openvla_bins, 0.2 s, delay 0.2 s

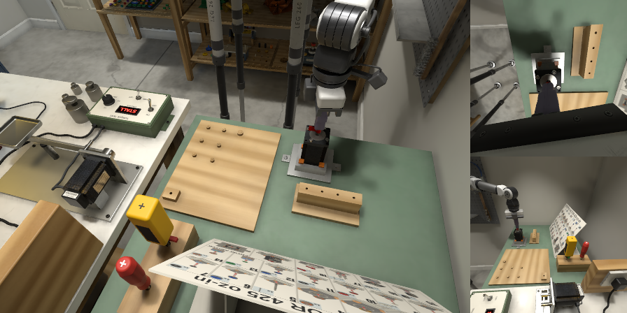R 192 -74 637, 8 63 77, -9 78 -62, 0. Base. Camera 612, -7 -62 -78

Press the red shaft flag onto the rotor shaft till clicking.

127 125 124 128 128 128 0 128 128 128
